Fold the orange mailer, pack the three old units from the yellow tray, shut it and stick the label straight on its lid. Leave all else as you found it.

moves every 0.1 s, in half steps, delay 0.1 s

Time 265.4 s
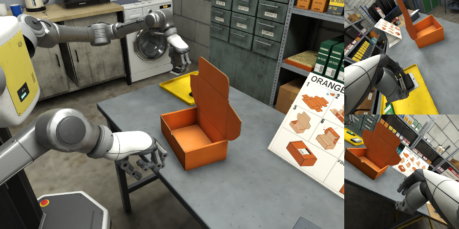C533 R482617370518598509589480542026t515530634i525571636m507572635r489544572e382593302 L503632549500600501424499565038t514478634i525424636m507424635r489454560e405605594

L449492398498472500500t502468490
L449494398498472500500t502468491
L449494398500474500500t502468491
L458494397500474500500t502468490
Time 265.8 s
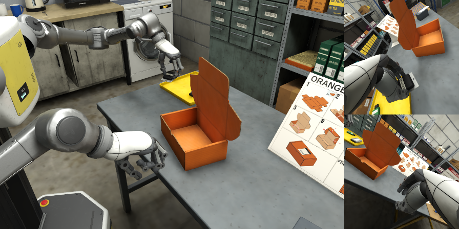C533 R482617370518598509589480542026t515530634i525571636m507572635r489544572e382593302 L494631530500600500414500550038t514478634i525424636m507424635r489454560e405609593

L470494397498476502500t502468490
L490496396498480502500t502468491
L510498394500484500500t502468491
L525500394500488500500t502468491
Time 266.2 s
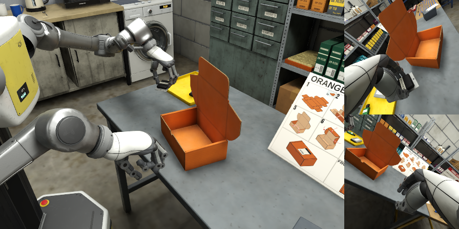C533 R482617370518598509589480542026t515530634i525571636m507572635r489544572e382593302 L490630504500600500406500534038t514478634i525424636m507424635r489454560e418616579

L533500393500488500500t502468490
L533500393500488500500t502468490
L533500393498488500500t502468491
L533500395498488498500t502468491
